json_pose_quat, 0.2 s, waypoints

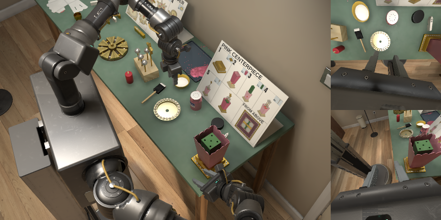R 374 -170 271, -26 78 -57, 95 31 0, 45. L 470 299 265, 1 -2 -100, -1 -100 2, 40. Base. Camera 90 -694 1565, 18 54 -82, 92 -40 -6
{"right": {"position": [0.374, -0.170, 0.271], "rotation": [0.377, -0.518, -0.717, -0.275], "gripper": 0.045}, "left": {"position": [0.470, 0.299, 0.265], "rotation": [0.009, 1.000, -0.005, 0.003], "gripper": 0.040}, "base": [0.000, 0.000, 0.000]}

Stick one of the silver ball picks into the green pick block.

{"left": {"position": [0.458, 0.409, 0.263], "rotation": [0.031, 0.970, 0.243, 0.007]}}
